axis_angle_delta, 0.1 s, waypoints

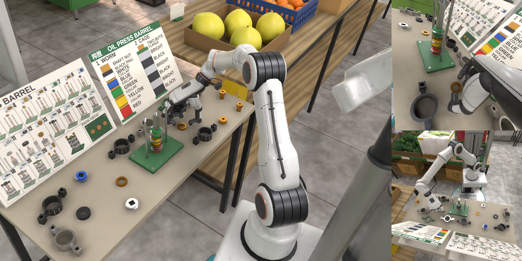R 515 -340 12, -12 21 -97, 86 51 0, 28, tips 23 32 154, 23 102 156, 9 62 105, -14 57 94, -30 55 85. Base. Camera 73 635 959, 27 -69 -67, -91 -41 6

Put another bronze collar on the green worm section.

position: 0.3 -0.1 -1.1; rotation: 0.63 0.31 -0.71 0.6; gripper: 2.8; thumb: 0.0 0.0 0.0; index: 0.0 0.0 0.1; middle: 0.0 0.0 -0.1; ring: 0.0 0.1 -0.1; little: 0.0 0.1 0.0
base: 0.0 0.0 0.0
